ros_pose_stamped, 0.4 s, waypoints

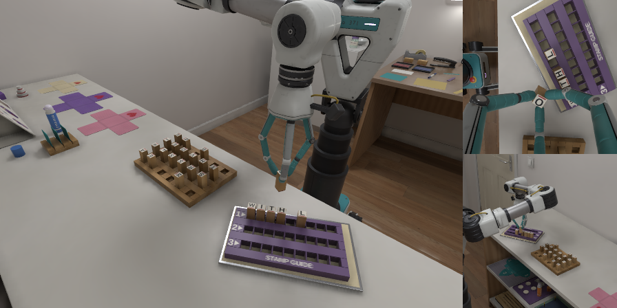R 519 30 119, 0 0 -100, 85 -52 0, 17, tips 0 -14 199, 14 8 199, -13 7 199. Base. Camera 950 221 477, -66 -51 -56, -61 79 0
pose: {position: {x: 0.5187, y: 0.0302, z: 0.1195}, orientation: {x: -0.872, y: -0.489, z: -0.001, w: 0.000}}
gripper: {position: 0.0172}
thumb: {thumb_x: 0.0000, thumb_y: -0.0142, thumb_z: 0.1994}
index: {index_x: 0.0136, index_y: 0.0078, index_z: 0.1993}
middle: {middle_x: -0.0133, middle_y: 0.0073, middle_z: 0.1995}
base: {forward: 0.0000, left: 0.0000, turn_left: 0.000}

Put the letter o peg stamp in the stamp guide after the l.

pose: {position: {x: 0.5316, y: 0.1190, z: 0.1089}, orientation: {x: -0.976, y: -0.220, z: -0.003, w: 0.005}}
gripper: {position: 0.0023}
thumb: {thumb_x: 0.0000, thumb_y: -0.0112, thumb_z: 0.1988}
index: {index_x: 0.0067, index_y: 0.0056, index_z: 0.1973}
middle: {middle_x: -0.0065, middle_y: 0.0050, middle_z: 0.1975}
base: {forward: -0.0001, left: 0.0001, turn_left: 0.000}
